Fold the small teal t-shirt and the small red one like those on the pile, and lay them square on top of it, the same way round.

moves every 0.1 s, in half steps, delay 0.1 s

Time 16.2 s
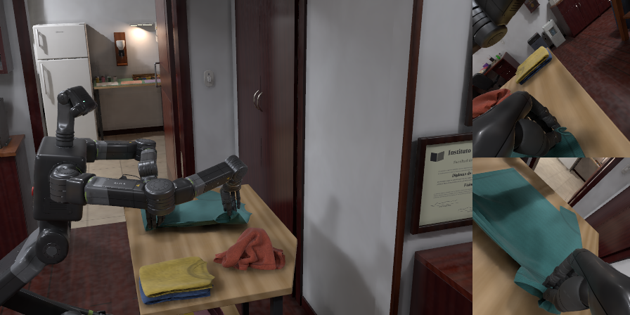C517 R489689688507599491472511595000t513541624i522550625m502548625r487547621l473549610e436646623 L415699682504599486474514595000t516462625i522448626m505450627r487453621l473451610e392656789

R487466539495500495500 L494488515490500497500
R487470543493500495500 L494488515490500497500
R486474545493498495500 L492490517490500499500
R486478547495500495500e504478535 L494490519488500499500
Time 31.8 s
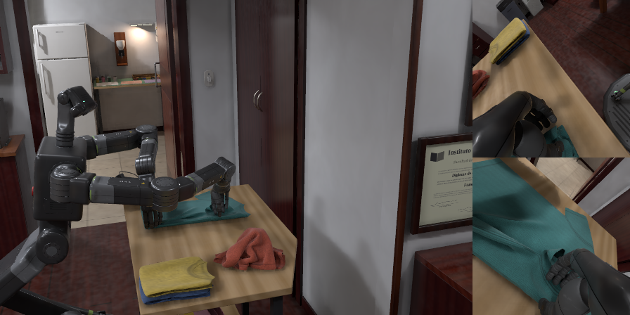C517 R478702713505599484474517595030t515524624i521569625m504569625r488569622l473572609e436652639 L409702693495598520474479594030t515476624i521431626m504431625r488431622l472428609e397638783

R491500527 L491498525
R490498529502500498500 L493498525
R490498529502498498500 L491498525
R490498529504500498500 L491500525
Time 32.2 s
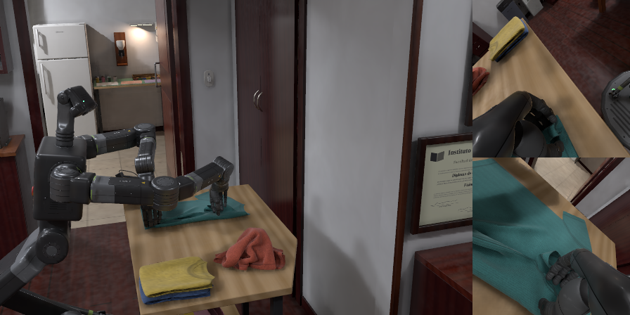C517 R476703719506599485473515595030t515524624i521569625m504569625r488569622l473572609e436652643 L408702698495598520474480594030t515476624i521431626m504431625r488431622l472428609e394638788

R488498529e500496518 L491500525
R491498527502500498500 L491498525
R491498527502500498500 L493498525
R488498529504500498500 L493498525
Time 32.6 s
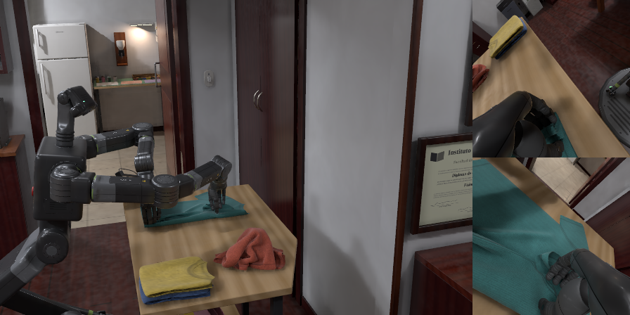C517 R474703725506599487474514595030t515524624i521569625m504569625r488569622l473572609e435652646 L406702704495598520474480594030t515476624i521431626m504431625r488431622l472428609e391638793

R490498529 L491500525
R491498527502498500500 L491500525
R491498527504498500500 L491498525
R491500527504500498500 L493498525
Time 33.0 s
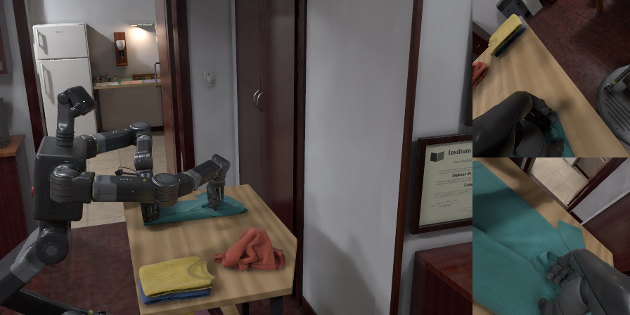C517 R473703731506599490473512596030t515524624i521569625m504569625r488569622l473572609e435653651 L405703709495598520474480594030t515476624i521431626m504431625r488431622l472428609e387639798

R491498527 L493498523
R489496527502500498500 L491498523
R487492527504500498500 L491494525
R483486522504500498500 L493486525496500500500
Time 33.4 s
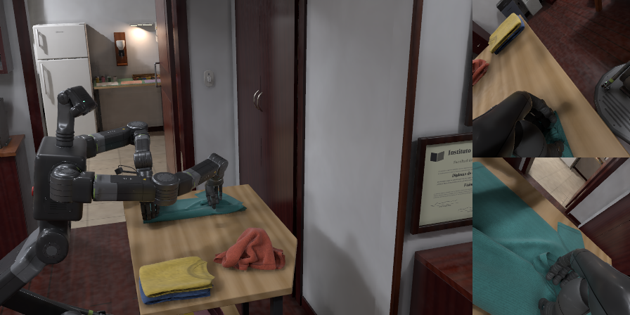C517 R471703737507599492473510596030t515524624i521569625m504569625r488569622l473572609e434653654 L403702714495598520474480594030t515476624i521431626m504431625r488431622l472428609e382639803

R480478518506500501500 L493478525492500499500e464492534
R476468513508500501500 L491470525486500496500e453494541
R473460509510500501500 L491462525480500496500e440500549
R469456506510500503500 L491456525476500495500e431504550
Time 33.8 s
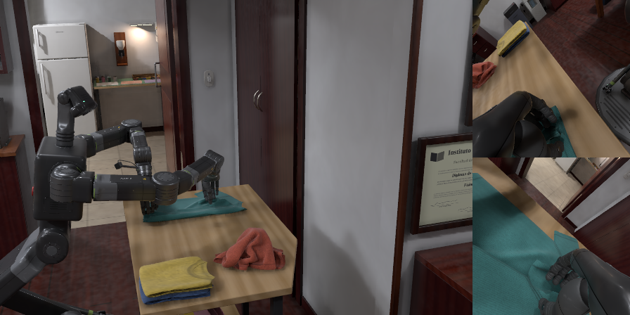C517 R466697741507600497473505596030t515524624i521569625m504569625r488569622l473572609e435652652 L402697720497599510473489596030t515476624i521431626m504431625r488431622l472428609e372638811

R467456506508500503500 L493454523479500493500
R477470503506500503500e503488488 L494470513486500496500
L498488504
L500498498
